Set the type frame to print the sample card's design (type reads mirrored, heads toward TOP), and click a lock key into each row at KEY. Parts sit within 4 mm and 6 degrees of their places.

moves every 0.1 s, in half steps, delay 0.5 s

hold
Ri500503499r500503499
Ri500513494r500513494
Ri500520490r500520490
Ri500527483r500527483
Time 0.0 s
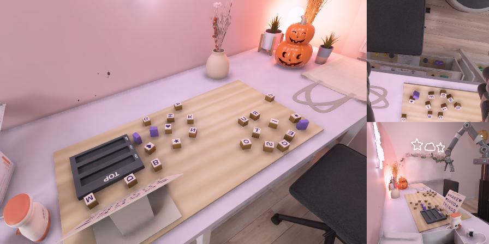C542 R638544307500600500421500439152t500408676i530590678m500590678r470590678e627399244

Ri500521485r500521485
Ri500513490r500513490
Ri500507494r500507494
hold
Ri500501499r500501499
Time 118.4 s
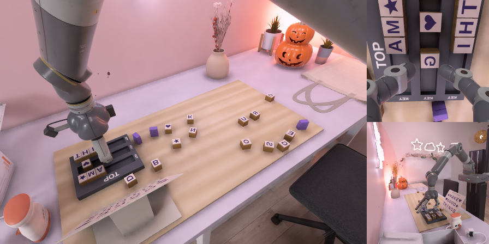C542 R434607345497600504452495588031t500471676i530622659m500526679r470622659e497479290

R605500507498558499500
R604500509500560500500
R608500510501562498500
R607498508500562497500
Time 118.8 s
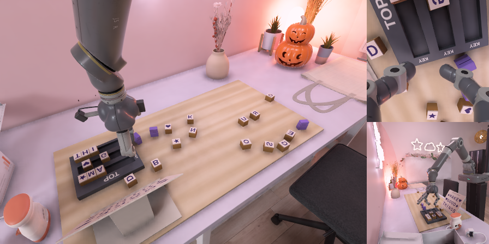C542 R457603347498600505484495599033t500471676i530624657m500527679r470624657e505467288

R604498509498560499500
R606498510498560499500
R608500510500558497500
R607498508501556498500
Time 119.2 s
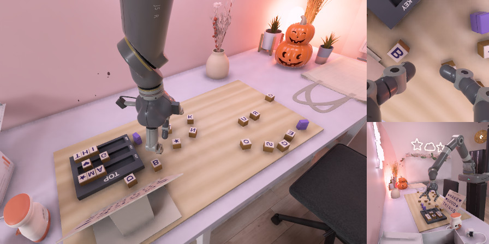C542 R480603349500600505529495596033t500471676i530624657m500527679r470624657e511461286

R607500508500552500500
R608500510500548500500
R604504511498544499500
R594508508498538499500
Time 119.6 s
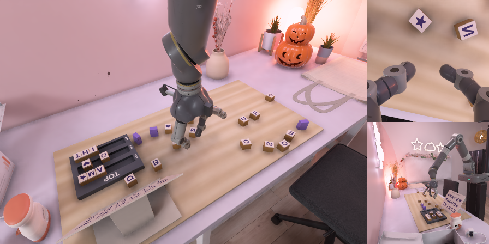C542 R504603351503600504569495572033t500471676i530624657m500527679r470624657e515458287

R573514505500524500500
R548516502501512498500
R523510501500506497500
R504504501
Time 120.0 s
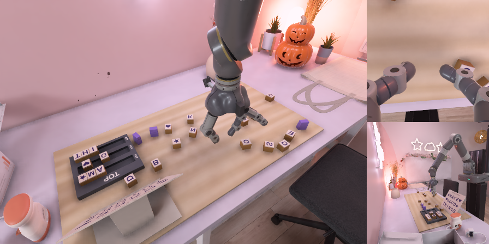C542 R528603353504600502592495538033t500471676i530624657m500527679r470624657e521456291

hold
hold
R502514501502500501500
R502528501500500503500
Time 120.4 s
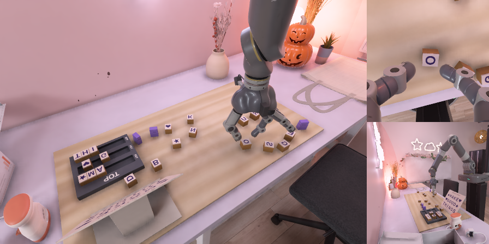C542 R544606355505600501598495519033t500471676i530624657m500527679r470624657e526457297

R502534501
R500530500
R498520499
R500510500
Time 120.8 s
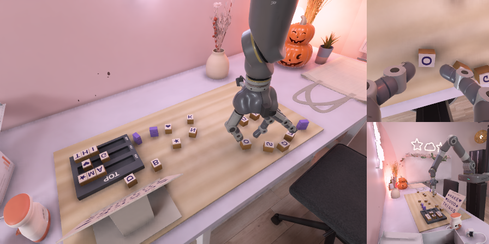C542 R545606355505600501598494518033t500471676i530624657m500527679r470624657e526457298

hold
hold
Rt500505500m500494500
R500500500
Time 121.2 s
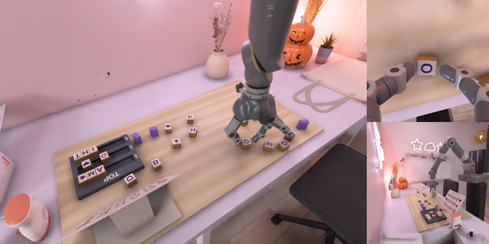C542 R545613355504600501598496518033t500471676i530624657m500527679r470624657e526461303

Rt500505500m500494499
Rt500501500m500498499
Rt500503499i500498502m500494498r500498502
Ri500493506m500493498r500494505
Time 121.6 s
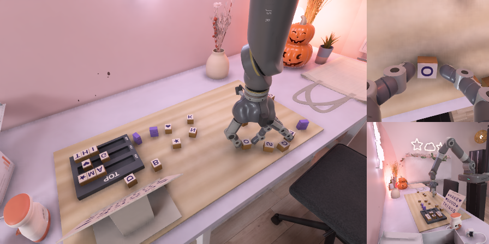C542 R545614355504600501598496518033t500471676i530624657m500527679r470624657e526462303

Rt500504499i500493506r500493506
Ri500492506r500492506
Ri500493505r500492506
Ri500494504r500492506
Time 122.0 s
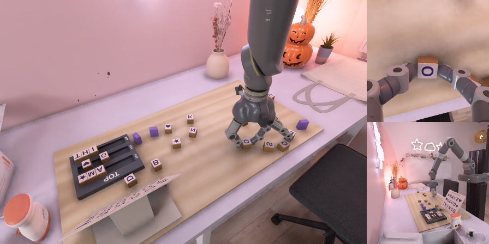C542 R545614355504600501598496518025t500474676i530624657m500523678r470624657e526462303

Ri500494504r500493505
R500496500
R498470499i500496502
R493444499500498500500
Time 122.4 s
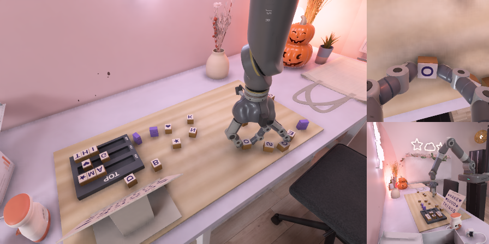C542 R545614355504600501598496518024t500474676i530616664m500522678r470616664e526462303

R460436497500486500500
R425444495500470497500
R402466494500458497500
R392484493500452497500
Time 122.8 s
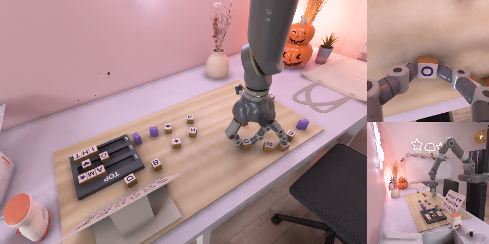C542 R545613355504600501598496518024t500474676i530609668m500522678r470609669e526462303

R392496493500446497500
R390502492500442497500
R390502492501438498500
R390500492501436498500
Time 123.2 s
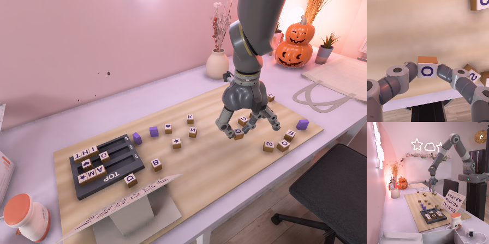C542 R533600354505600502594495533024t500474676i530607669m500522678r470608669e525455293

R392500493501436498500
R393502492503436500500
R393502492503434500500
R392500493503434500500
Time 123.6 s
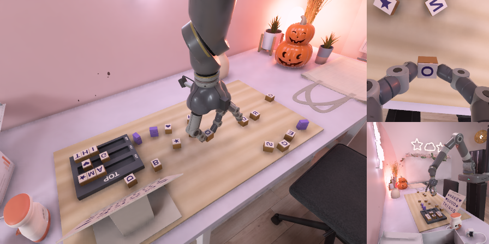C542 R510600352506600505572493569024t500474676i530607669m500522678r470608669e518455286

R392500493503438500500
R395500493503440503500
R395502493503442503500
R393504494503446503500
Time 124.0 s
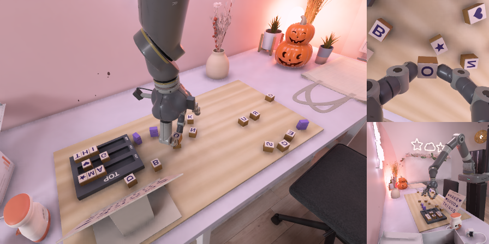C542 R486600351504600508530491595024t500474676i530607669m500522678r470608669e512458284

R396510494502454501500
R406516495502462501500
R432524496502474501500
R460526497500486503500
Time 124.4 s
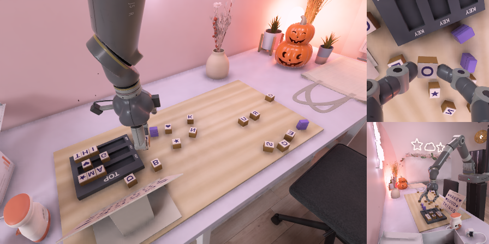C542 R462600349499599511483489598024t500474676i530607669m500522678r470608669e507463284

R483518498
hold
R502498501502500501500
hold
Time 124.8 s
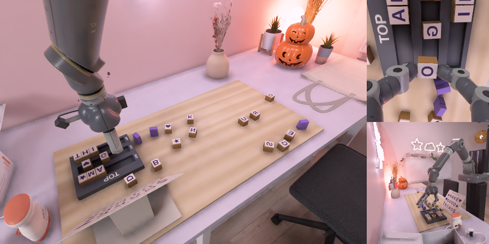C542 R440603347496599511451488587024t500474676i530607669m500522678r470608669e501471287

R500500500
R503500503499500502500
R503500505
R503506505
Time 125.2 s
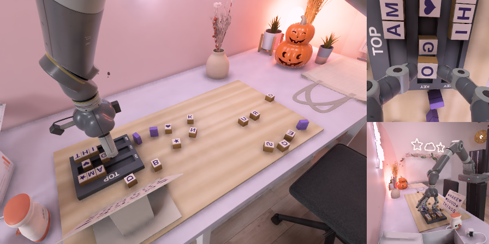C542 R437606347494599511448488585024t500474676i530607669m500522678r470608669e499476288

R502516501
R500518500
R500516500
R501510498
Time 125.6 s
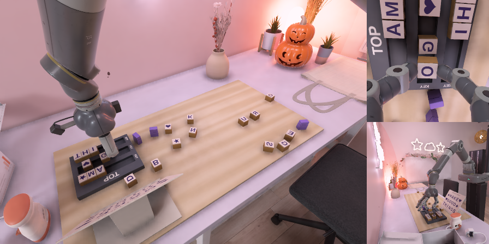C542 R437606347494599511448487584024t500474676i530607669m500522678r470608669e499476288

R501506498
R501502498497500500500
R500502500494500498500
R499506504491500495500
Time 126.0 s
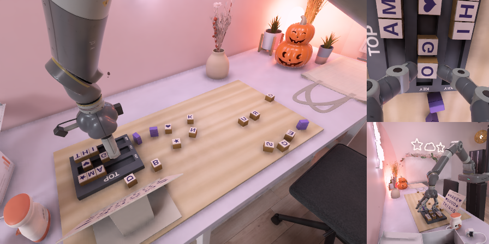C542 R437609348494599511448487584024t500474676i530607669m500522678r470608669e499477289

R496508505490500494500
R490506499491500495500
R484504491
R481502489
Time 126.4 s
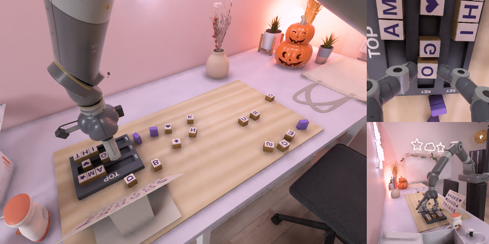C542 R437610347494599509448489585024t500474676i530607669m500522678r470608669e498478290

R479500487
R481500489
R482500490
R490500494
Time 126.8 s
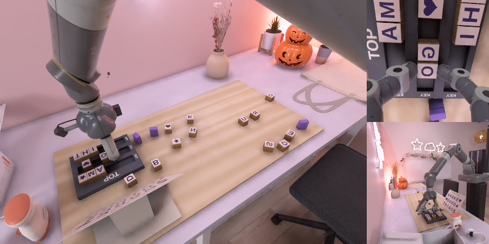C542 R436611347498600503448496585024t500474676i530607669m500522678r470608669e497483293

R497500497
hold
hold
Rt500502499m500497499
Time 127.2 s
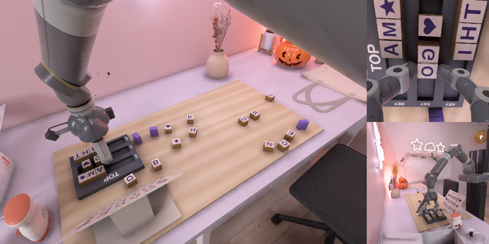C542 R431612345498600503448496585024t500474676i530607669m500522678r470608669e495485292

Rt500501500m500499500
Rt500498500m500502500
Rt500497500m500503500
Rt500496500m500503500
Rt500498500i500501499m500503500r500501499
Ri500509494r500508494
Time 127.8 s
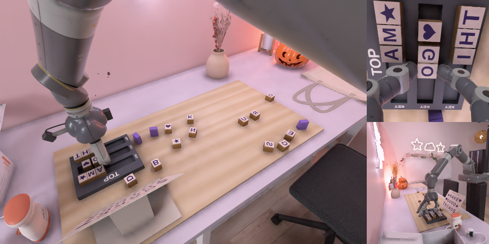C542 R430612344498600503448496585024t500474676i530607669m500522678r470608669e495485291

Ri500511493r500512491
R509488505i500510494r500512491
R526466512i500508494r500508494
R553458525i500506495r500505496
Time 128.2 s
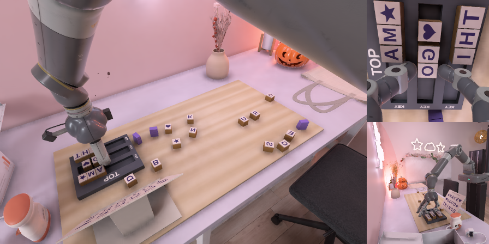C542 R430612344498600503448496585030t500472676i530607669m500525679r470608669e495485291

R581466539
R597482547498498499500i500505496r500502498
R603492550
R604496548i500502498
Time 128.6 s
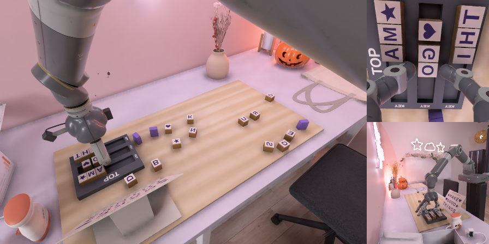C542 R431611344498600503448496585033t500471676i530618662m500527679r470619662e495484291

R604498548500498500500
R604498548
R604498548500498497500
R604498548500498497500
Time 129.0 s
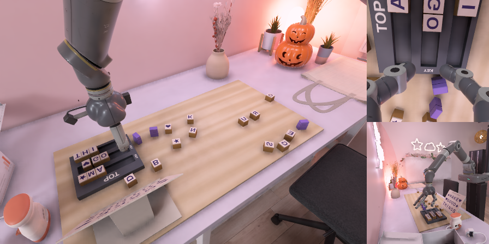C542 R447604352498600503447496585033t500471676i530623659m500527679r470624658e504475295

R604500548500498500500
R605498550500498500500
R605498550
R604500548500498500500
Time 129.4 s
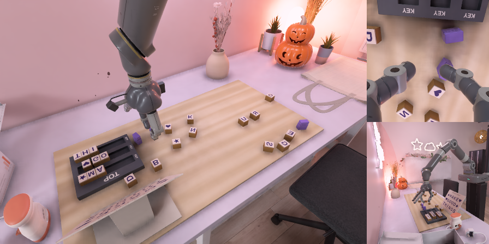C542 R470603363497600503446496584033t500471676i530625657m500527679r470624657e516469302

R604500548
R604498548501498498500
R603498550
R603500550500498500500
